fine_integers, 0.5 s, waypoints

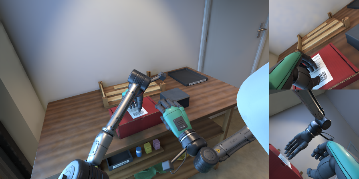R 519 -16 141, 93 -9 -36, 37 16 92, 35, tips 15 22 125, 21 72 126, 4 72 125, -12 73 122, -27 74 109. L 643 36 108, 4 -5 -100, -100 -4 -4, 21, tips 15 -29 124, 21 -64 125, 4 -65 126, -13 -64 122, -27 -67 109. Base. Camera 108 218 507, 83 -28 -48, -36 -93 -10
51877,-1560,14112,13687,15062,8329,3512,1516,2189,12482,2086,7194,12565,375,7207,12512,-1230,7298,12162,-2738,7449,10930,64276,3591,10814,22581,-21700,1093,2060,1502,-2896,12412,2057,-6437,12538,415,-6476,12552,-1252,-6446,12194,-2741,-6677,10914,0,0,0

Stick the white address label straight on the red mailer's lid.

51931,-1514,14064,13692,15051,8323,3530,1529,2163,12484,2083,7202,12563,378,7193,12584,-1227,7305,12158,-2744,7465,10930,64173,3602,8672,22546,-21680,1020,2053,1520,-2897,12409,2055,-6442,12472,411,-6516,12533,-1249,-6454,12191,-2734,-6684,10912,-7,12,-2
